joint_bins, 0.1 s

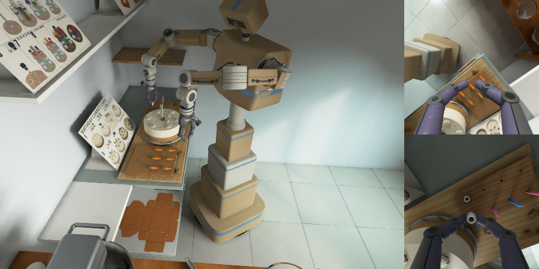R joints 88 50 -121 76 -57 5 -90, 402 -450 964, 1 -1 -100, -88 -48 0, 13, tips 0 -15 146, 0 14 147. L joints 108 16 -114 85 -72 18 -1, 435 183 1121, 0 0 -100, 94 35 0, 12, tips 0 15 146, 0 -14 147. Torso joints 685. Base. Camera 835 1043 1893, -38 -68 -62, -88 47 3

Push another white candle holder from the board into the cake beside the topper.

132 120 133 131 120 129 139 0 128 128 128 128 128 128 128 128 128 128 128 128 128 23 128 128 128 128 128 128 128 128 128 128
